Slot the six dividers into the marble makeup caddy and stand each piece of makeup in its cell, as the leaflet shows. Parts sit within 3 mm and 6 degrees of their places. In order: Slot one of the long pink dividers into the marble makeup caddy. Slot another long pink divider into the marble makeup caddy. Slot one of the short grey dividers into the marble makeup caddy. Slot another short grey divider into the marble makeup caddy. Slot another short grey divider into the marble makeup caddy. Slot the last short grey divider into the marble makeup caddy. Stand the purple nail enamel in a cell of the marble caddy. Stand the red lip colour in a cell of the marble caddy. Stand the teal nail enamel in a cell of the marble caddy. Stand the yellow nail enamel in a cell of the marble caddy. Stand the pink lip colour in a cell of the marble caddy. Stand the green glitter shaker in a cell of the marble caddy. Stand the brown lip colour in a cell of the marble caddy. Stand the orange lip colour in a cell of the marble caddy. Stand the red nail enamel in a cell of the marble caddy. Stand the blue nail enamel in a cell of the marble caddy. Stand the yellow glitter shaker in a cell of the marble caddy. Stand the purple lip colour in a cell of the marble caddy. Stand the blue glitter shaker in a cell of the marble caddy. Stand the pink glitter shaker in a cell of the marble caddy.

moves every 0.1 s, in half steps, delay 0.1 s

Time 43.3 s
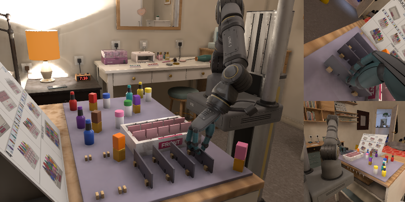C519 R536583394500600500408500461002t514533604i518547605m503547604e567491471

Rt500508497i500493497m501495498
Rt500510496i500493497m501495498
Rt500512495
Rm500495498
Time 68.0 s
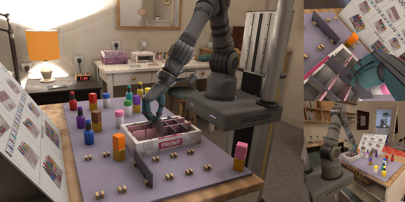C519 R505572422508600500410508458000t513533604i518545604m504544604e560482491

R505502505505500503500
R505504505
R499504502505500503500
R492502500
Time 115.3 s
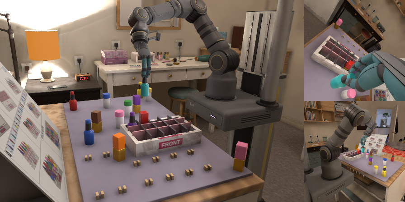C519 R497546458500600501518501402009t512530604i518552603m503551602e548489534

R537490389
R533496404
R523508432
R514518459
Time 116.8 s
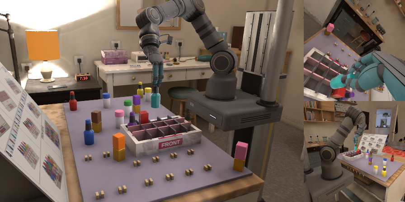C519 R506547433500600500518500402009t512530604i518552603m503551602e543488521

hold
R501516502502500499500
R499532502504500499500
R499552502
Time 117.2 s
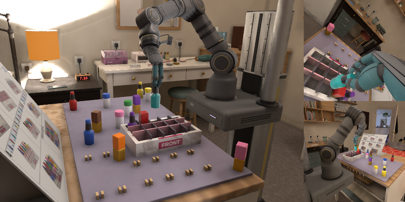C519 R506548433500600501518501402009t512530604i518552603m503551602e543488521

R499562502504500501500
R501570502
R501570502
R500564500
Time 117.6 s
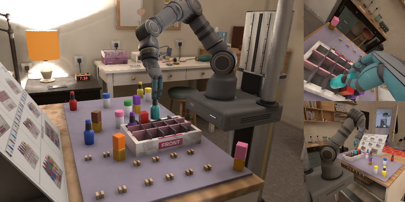C519 R506559434500600503518503402009t512530604i518552603m503551602e540490520

R500554500
R500540500
R501528502
R501516502
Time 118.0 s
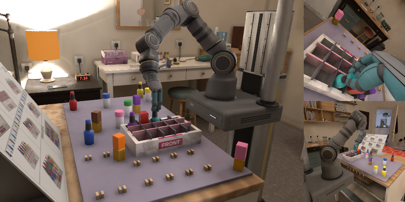C519 R506568433500600503518503402009t512530604i518552603m503551602e537493520

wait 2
R498502501
hold
Rt499497500i500502500m500502500
Ri499502500
Rt499497500m501502500
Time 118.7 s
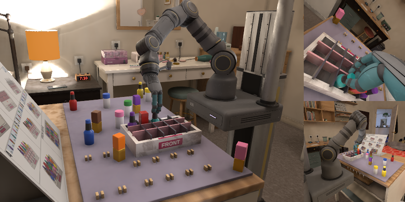C519 R506569433499600503518503402010t512529604i518552603m503551601e536493520

Rt500498500i499502500m501502500
Rt500500499i500502500m500502500
Rt500501500i501502500
Ri501502500m499503500
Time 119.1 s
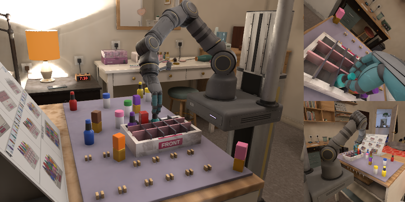C519 R506570433499600503518503402015t511527604i518555603m504554601e536493520

Rt500500501i500501501m500502502
Rt500499501i500498501m500500501
Rt500499500i500498500m500498500
Rt500499500i500498500m500498500
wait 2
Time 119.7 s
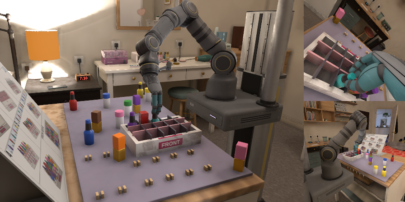C519 R506570433499600503518503402016t511526604i518554604m503554603e536493520

R500484500t501494500i500505501m500505502
R499466502
R497448513t501495500m500504502
R494444533
R489458567
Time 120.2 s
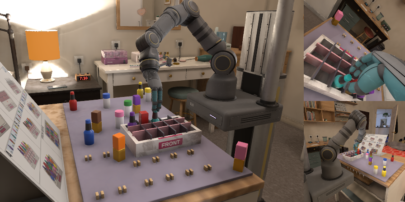C519 R505565434499600503518503402026t512521604i518559605m503558605e538492520

R483480600e531496568
R479496624499500498500e534502580
R477504630
R477504632
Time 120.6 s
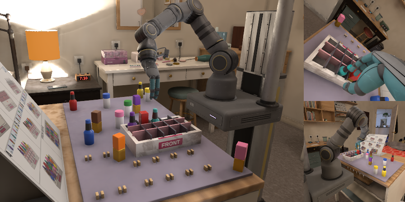C519 R503560448499600502518503402027t512520604i518559605m503559605e543490530

R479504632499500498500
R479504632
R479504632
R477504630500500500500
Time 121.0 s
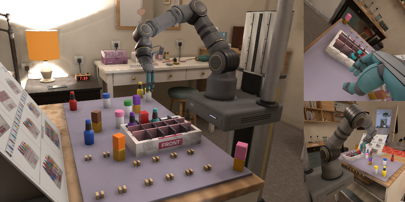C519 R500560471500600501517501402027t512520604i518559605m503559605e550491542

R477504630
R477504630
R477504632499500498500
R477504630
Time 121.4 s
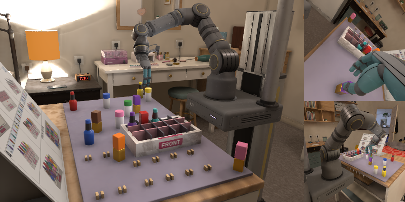C519 R496561493499600501517501402027t512520604i518559605m503559605e556494551

R477504630
R477504630500500500500
R478504628
R481508615
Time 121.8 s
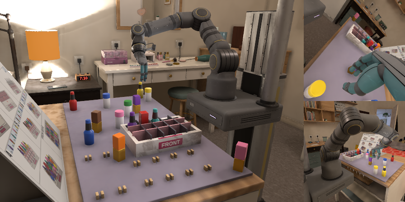C519 R492562516500600500517500402027t512520604i518559605m503559605e559499557

R482514598
R487520568
R492524541
R496518518
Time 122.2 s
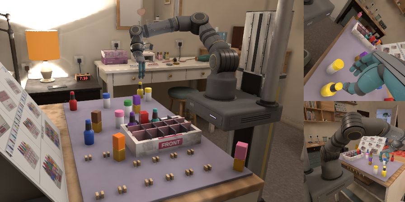C519 R489564534500600499517500401027t512520604i518559605m503559605e558503561

R498510507500500500500
hold
hold
R499500498
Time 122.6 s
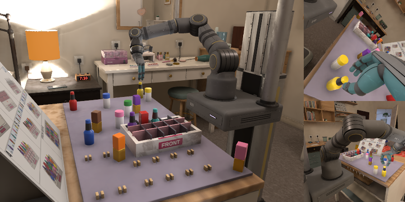C519 R489566536500600500517500402027t512520604i518559605m503559605e558505562

hold
hold
R499500498
R499500496
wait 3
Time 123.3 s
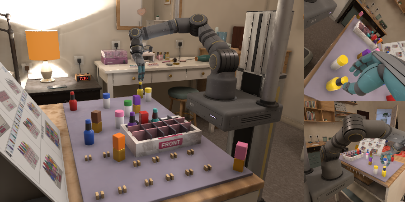C519 R489566536500600500517500402027t512520604i518559605m503559605e558505562

R499514498
R497528497
R497536497
R497534497
R499522496
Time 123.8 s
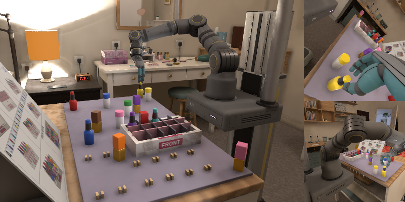C519 R489570535500600500517500402027t512520604i518559605m503559605e557506562

hold
hold
R500500500
hold
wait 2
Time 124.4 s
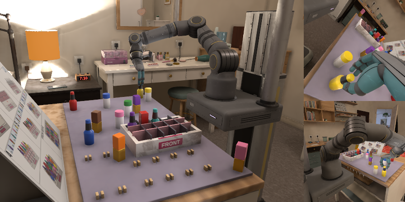C519 R489573535500600500517500402027t512520604i518559605m503559605e557507563

Rt500501501i501498500m500498500
Rt500505500i501495499m500496499
Rt501506499m500496498
Rt501507499i500496499m500496498
Rt501506499i499496499m500496498
Rt501505499i499496498m500496498
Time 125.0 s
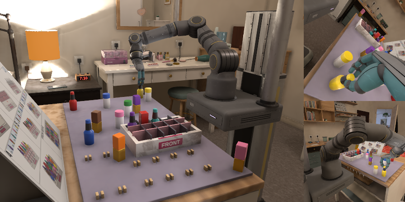C519 R489573535500600500517500402015t513526604i519554604m503554603e557507563

Rt501505499i500496498m500496498
Rt500506499i500496499m500496498
Ri500496499m500496498
Rt499507498m501496498
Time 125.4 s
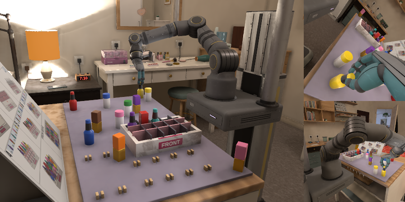C519 R489573535500600500517500402009t513529604i519551603m503550601e557507563

hold
hold
R499484498m500497499
R499464498
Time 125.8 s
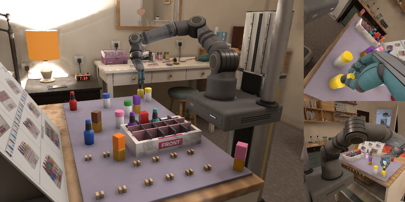C519 R489573535500600500517500402009t513529604i519551603m504550601e557507563

R502436491
R505416480e515472486
R512404458
R520402435
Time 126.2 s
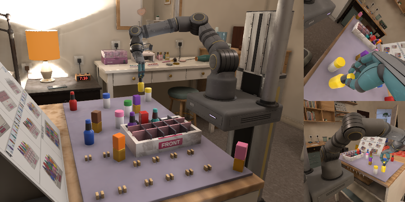C519 R489562533500600500517500402009t513529604i519551603m503550601e558503561

R528416410499496498500
R534434394499492498500
R539458382499484498500
R540474376500478500500
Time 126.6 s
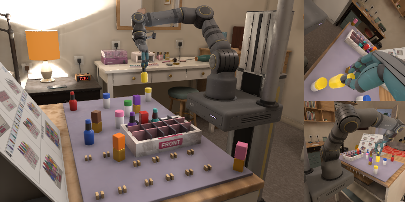C519 R494548518500600500520500402009t513529604i519551603m503550601e562496556

R541486373500474500500
R540490371500474500500
R543494373498474501500
R543494373498474499500
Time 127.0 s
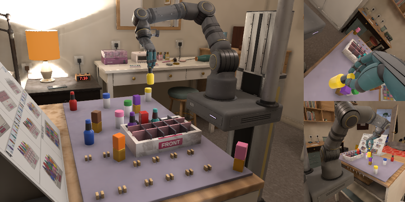C519 R501545496500600501534501406009t513529604i519551603m503550601e561491550

R545496374498474499500
R545496374500474500500
R548496376500474500500
R550494375498476501500
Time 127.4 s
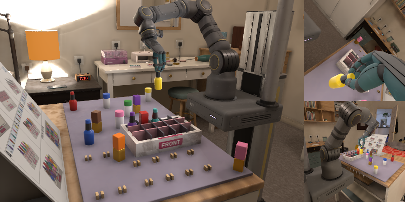C519 R509544474500600501549501413009t513529604i519551603m503550601e556489544

R552494377498476499500
R555494380498476501500
R552500391500480500500
R546504407498486501500
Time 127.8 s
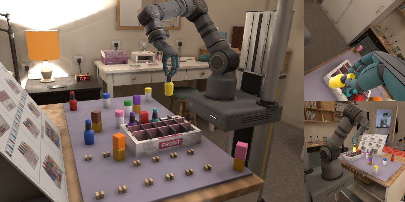C519 R518544453500600501561500421009t512529604i519551603m503550601e549488534

R530514434
R518520460
R506518484
R501510496
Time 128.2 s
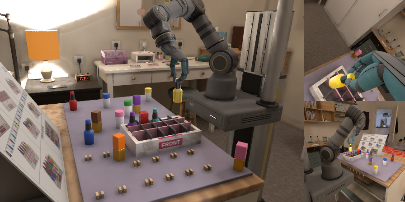C519 R524546442500600500564500423009t512529604i519551603m503550601e544488526

R500502500500500500500
hold
hold
hold
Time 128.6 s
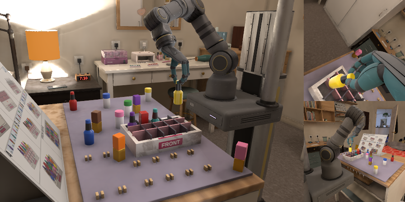C519 R524547441500600500564500424009t512529604i519551603m503550601e544488526

hold
R499498502
R497498503
hold
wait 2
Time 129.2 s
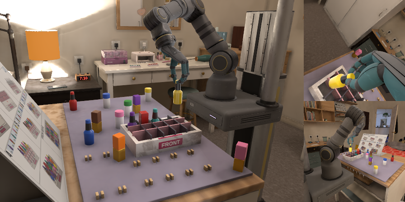C519 R523547442500600500564500423009t512529604i519551603m503550601e544488526

R500516500499500502500
R500532500497500505500
R498552501496500507500
R498562501
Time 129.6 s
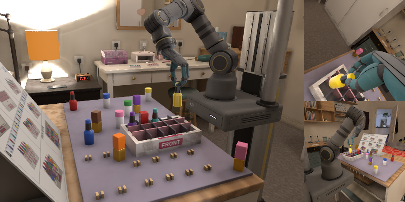C519 R523550442498600499564500423009t512529604i519551603m503550601e544489526

R498568501
R500570500
R501564502
R501554502
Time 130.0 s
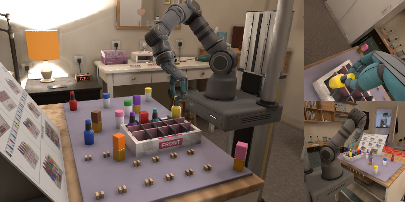C519 R523562441497600498564501423009t512529604i519551603m503550601e541491527

R499540502
R498528501
R498516501
hold
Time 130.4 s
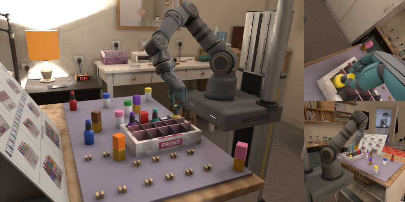C519 R523569442497600498564501423009t512529604i519551603m503550601e538493526

R500502500
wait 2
Rt499496500i499502500m500502500
Rm501502500
hold
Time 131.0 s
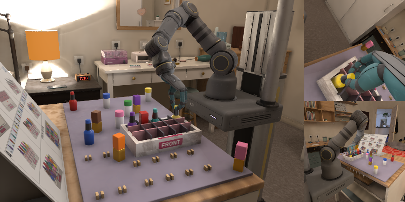C519 R523569442497600498564501423010t512528604i519551603m503550601e537493526

Rt499496500i500502500m500502500
Rt499498500m500502500
Rt499500500i501502500
Ri500502501m500504502
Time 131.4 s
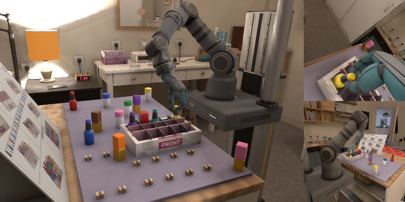C519 R523570442497600498564501423017t511524604i518554603m504553601e537494526

Rt500500501i500499500m499501501
Rt500499500i499498500m499499500
Rm500498500
Ri500498500m500498500
Ri500498500
Rm500499500
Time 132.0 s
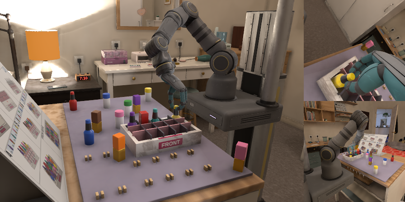C519 R523570442497600498564501423017t511523604i518553603m503553602e537493526

Rm500500501
R498498501t502496501i500508502m500507503
R498484501t502490501i500513502m500513503
R500468500
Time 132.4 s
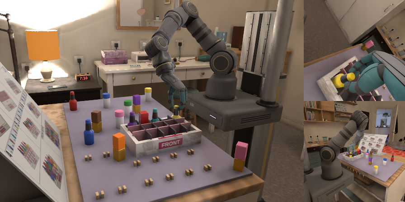C519 R523569442497600498564501423023t512521604i518556605m503556604e537493526

R506450492
R515444479500498500500
R534458448500492500500i500501500
R554482422502486499500
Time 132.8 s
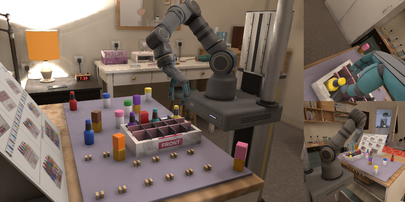C519 R525561440496600498565501424039t513514605i518564605m503565606e540491526

R567500402501482498500
R570506397501480498500
R569506395499478498500
R571508394499478498500
